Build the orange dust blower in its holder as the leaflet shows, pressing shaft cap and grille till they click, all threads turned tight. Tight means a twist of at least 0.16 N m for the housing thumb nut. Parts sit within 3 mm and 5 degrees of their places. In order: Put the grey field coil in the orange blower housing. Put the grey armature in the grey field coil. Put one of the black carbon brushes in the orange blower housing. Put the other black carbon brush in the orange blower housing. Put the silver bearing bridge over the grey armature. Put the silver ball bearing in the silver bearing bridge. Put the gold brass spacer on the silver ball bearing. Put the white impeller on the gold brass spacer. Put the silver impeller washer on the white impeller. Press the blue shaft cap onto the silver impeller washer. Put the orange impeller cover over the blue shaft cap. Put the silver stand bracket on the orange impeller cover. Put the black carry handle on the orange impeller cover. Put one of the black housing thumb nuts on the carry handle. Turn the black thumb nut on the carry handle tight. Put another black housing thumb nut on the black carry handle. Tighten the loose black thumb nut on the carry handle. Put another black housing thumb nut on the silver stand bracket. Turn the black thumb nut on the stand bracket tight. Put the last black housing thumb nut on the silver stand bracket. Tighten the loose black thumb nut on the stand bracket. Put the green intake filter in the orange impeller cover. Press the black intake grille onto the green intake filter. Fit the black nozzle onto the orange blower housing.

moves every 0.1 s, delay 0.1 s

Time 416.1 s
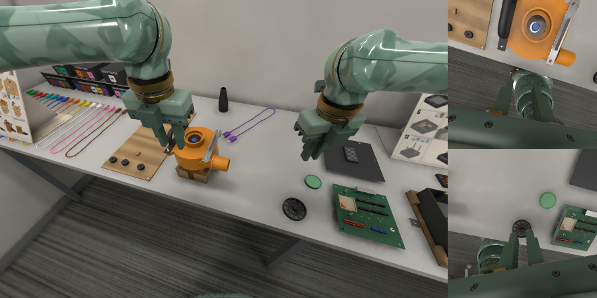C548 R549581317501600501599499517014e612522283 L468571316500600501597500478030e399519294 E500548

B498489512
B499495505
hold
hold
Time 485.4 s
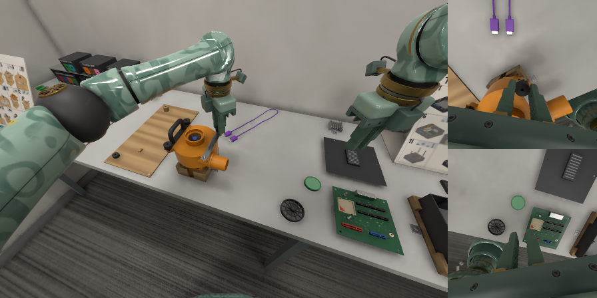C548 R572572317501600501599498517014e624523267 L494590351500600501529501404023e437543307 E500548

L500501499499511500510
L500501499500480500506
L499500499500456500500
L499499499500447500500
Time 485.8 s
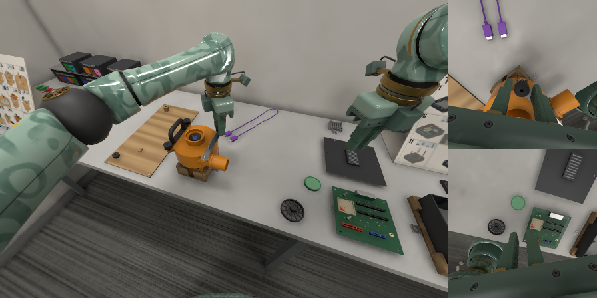C548 R572572317501600501599498517014e624523267 L494590351500600500549500413029e437542307 E500548

L500499500500446500500
L500499500500445500500
L500498500500445500500
L500499499500445500500
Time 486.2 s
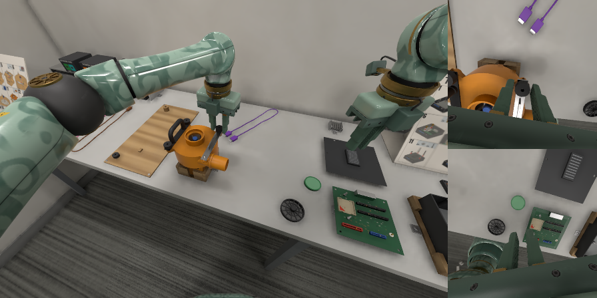C548 R572572317501600501599498517014e624523267 L494590351500600500597501476029e437537307 E500548

L500499499500445500500e502483499
L500499500501445500500
L500498500501448500500
L500499499500467500500
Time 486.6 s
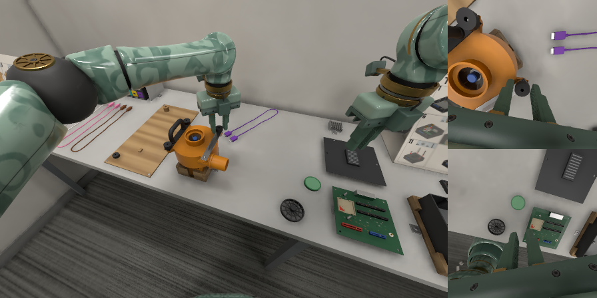C548 R572572317501600501599498517014e624523268 L494590351499600500584501554029e437530306 E500548

L500499500500491500485
L500499500500520499500
L500499499500543500500
L500500499500553500500
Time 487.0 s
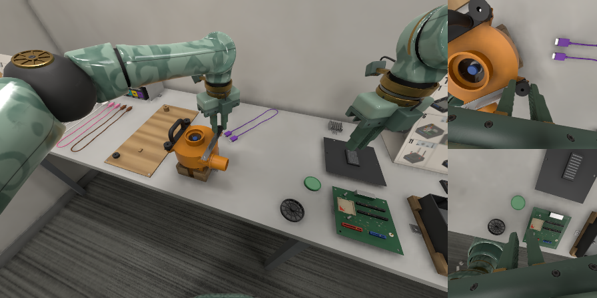C548 R572572317501600501599498517014e624523267 L494590351499600500594501535022e437532306 E500548

L500500499500556500500
L500500499499556500500
L500500499499556500500
L500500499500555500500
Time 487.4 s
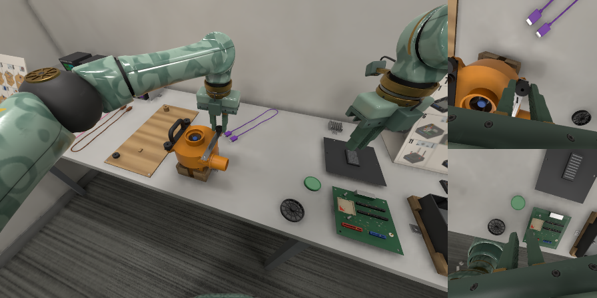C548 R572572317501600501599498517014e624523267 L494590351500600500589500454022e437538307 E500548

L500501499500555500500
L500501499500556500500
L500501498499551500500
L500501498499532500500
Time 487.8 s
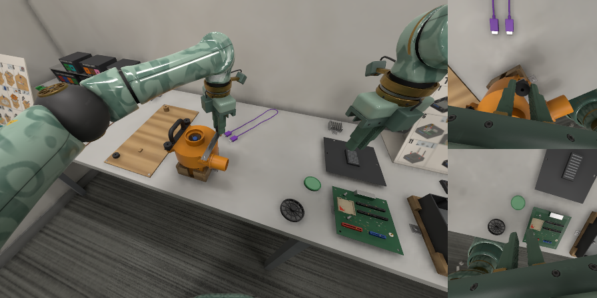C548 R572572317501600501599498517014e624523267 L494590351500600500529500404022e437543307 E500548

hold
L500501498500502500500
hold
hold
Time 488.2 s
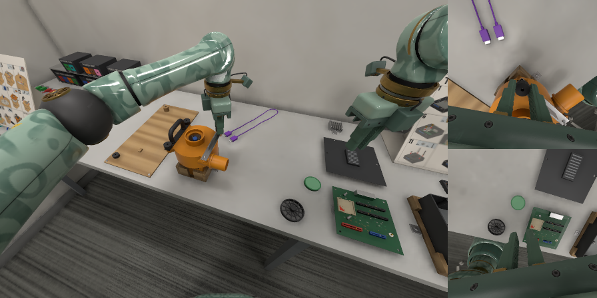C548 R572572317501600501599498517014e624523267 L494590351500600500518500402022e437544307 E500548

L500499499500500500500
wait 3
L500500499500476500510
L500500499500453500507
L499500499500445500500
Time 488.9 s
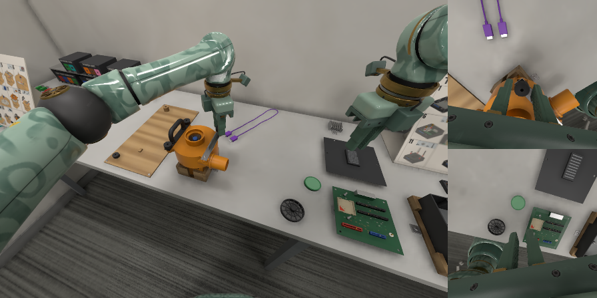C548 R572572317501600501599498517014e624523267 L494590351500600500550500413032e437542307 E500548

L499499500500446500500
L500499500500446500500
L500499500500445500500
L500499499501446500500
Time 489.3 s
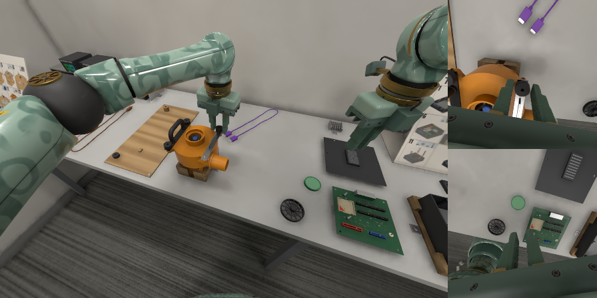C548 R572572317501600501599498517014e624523267 L494590351499600500597501476029e437536307 E500548

L500499499500445500500
L500498500500445500500
L500499500500450500500
L500499500500468500500
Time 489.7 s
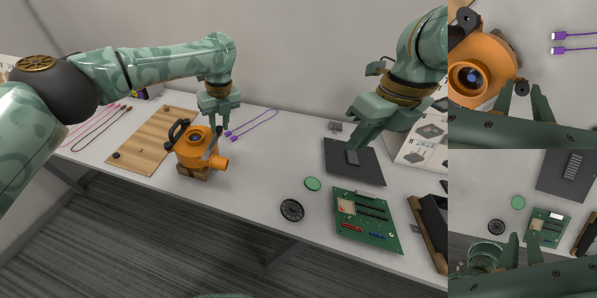C548 R572572317501600501599498517014e624523267 L494591351499600500585501553029e438531306 E500548

L500499499500490500484
L500500499500520500500
L500500499500543500500
L500500499500554500500
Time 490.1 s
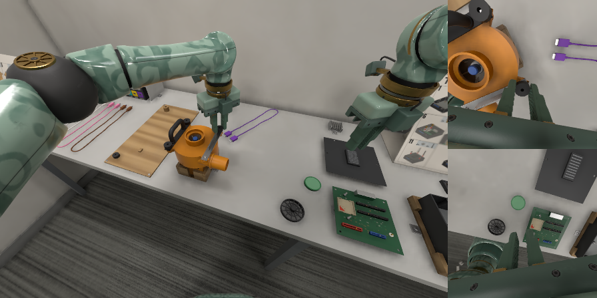C548 R572572317501600501599498517014e624523267 L494590351499600500594501535022e437533306 E500548

L500500499500556500500
L500501498500556500500
L500501498499556500500
L500501498499556500500
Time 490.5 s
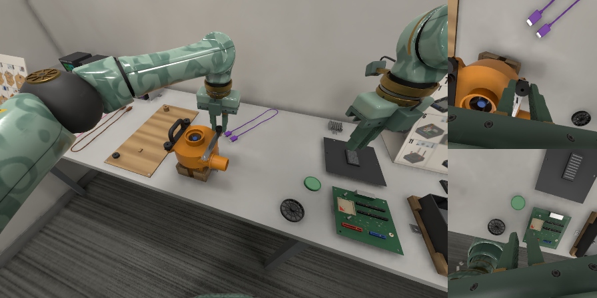C548 R572572317501600501599498517014e624523267 L494590351499600501589501454022e437538307 E500548

L500501498499555500500
L500501498499556500500
L500501498499552500500
L499501498499534500500
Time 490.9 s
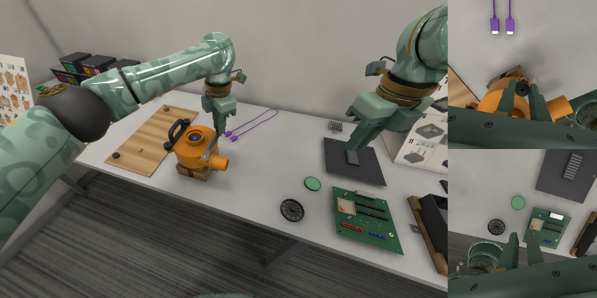C548 R572572317501600501599498517014e624523267 L494590351500600501529501404022e437543307 E500548

L499501498499510500510
L499501498499480500507
L499501499500457500500
L500499500500447500500
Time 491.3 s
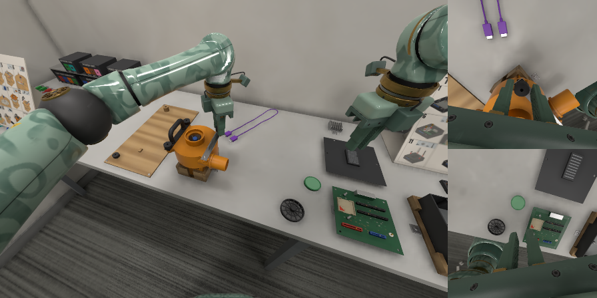C548 R572572317501600501599498517014e624523267 L494591351500600501548501412029e437542307 E500548

L500499500500445500500
L500499499500445500500
L500499500500444500500
L500499500500445500500
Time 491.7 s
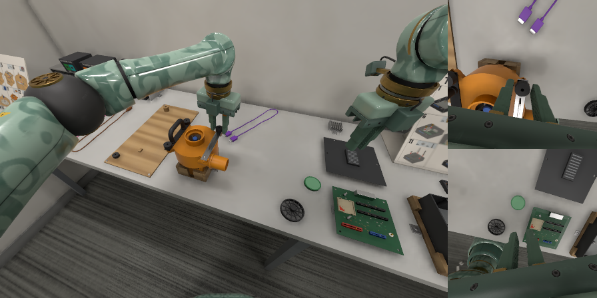C548 R572572317501600501599498517014e624523267 L494591351499600500597501476029e437537307 E500548

L500498500501445500500
L500498499501445499500
L500499499500448499500
L500499500500467500500
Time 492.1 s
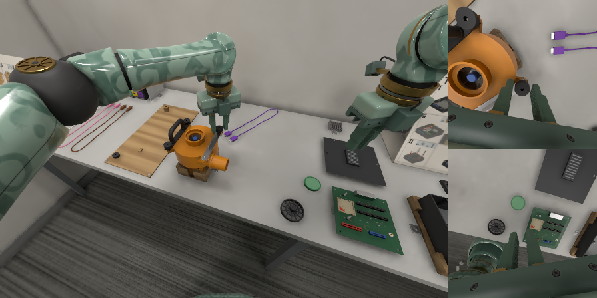C548 R572572317501600501599498517014e624523268 L494591351499600500585501553029e437532306 E500548

L500499500500490500484
L500500499500520500500
L500500499500543500500
L500500499500554500500
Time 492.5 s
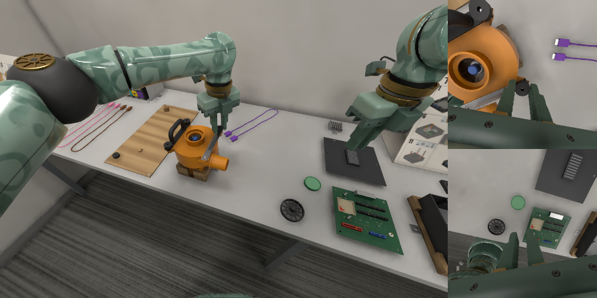C548 R572572317501600501599498517014e624523267 L494590351499600500594501535023e437533307 E500548

L500501499499557500500
L500501499499556500500
L500501499500555500500
L500501499500555500500
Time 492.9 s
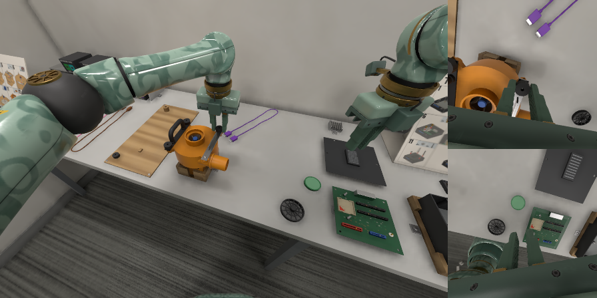C548 R572572317501600501599498517014e624523267 L494590351500600501589501454023e437539307 E500548

L500501499499555500500
L500501498499556500500
L500502498500552500500
L500502498500534500500
